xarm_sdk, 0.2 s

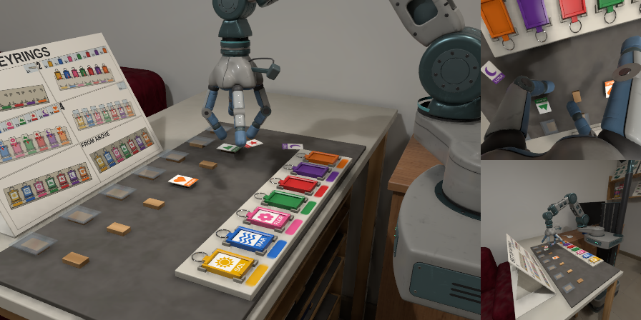R 546 -121 926, -4 7 -100, 86 51 0, 39, tips 0 -29 157, 124 0 138, 0 29 157, -124 0 138. Camera 106 743 1276, 41 -82 -39, -89 -45 0
arm.set_servo_cartesian([546.2, -121.4, 925.5, -179.7, -4.5, 120.9])
arm.set_gripper_position(208)
arm.move_thumb(0.0, -29.3, 157.5)
arm.move_index(124.0, 0.0, 138.0)
arm.move_middle(0.0, 29.0, 157.5)
arm.move_ring(-124.0, 0.0, 138.2)

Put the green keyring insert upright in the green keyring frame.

arm.set_servo_cartesian([576.7, -160.3, 919.1, -180.0, -5.0, 105.1])
arm.set_gripper_position(209)
arm.move_thumb(0.0, -29.9, 157.5)
arm.move_index(124.0, 0.0, 137.9)
arm.move_middle(0.0, 29.5, 157.5)
arm.move_ring(-123.8, 0.0, 138.8)
